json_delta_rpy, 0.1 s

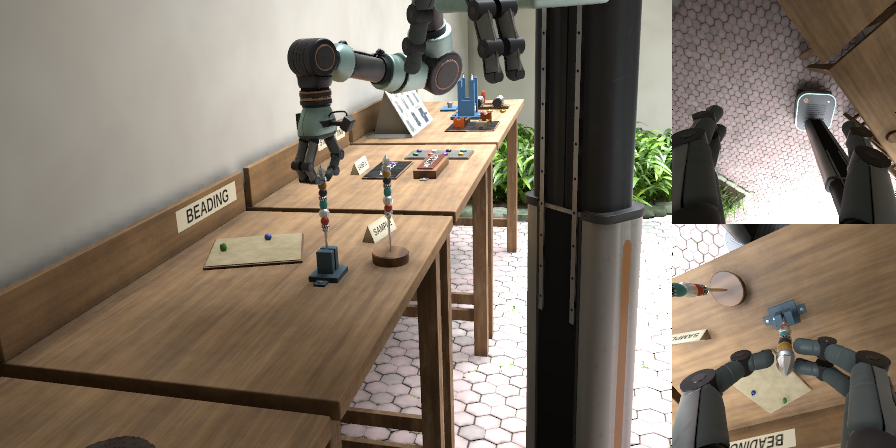R 269 -284 190, 0 0 -100, 88 48 0, 18, tips 0 -18 129, 12 17 130, -12 17 130. L 411 362 448, 0 0 -100, 0 -100 0, 126, tips 0 75 145, 12 -74 147, -12 -74 147. Base. Camera 819 946 501, -41 -87 -28, -90 44 -7

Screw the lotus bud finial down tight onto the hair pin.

{"right": {"position": {"x": 0.1, "y": -0.6, "z": -0.3}, "rotation": {"roll": 0.2, "pitch": 0.0, "yaw": 12.4}}}
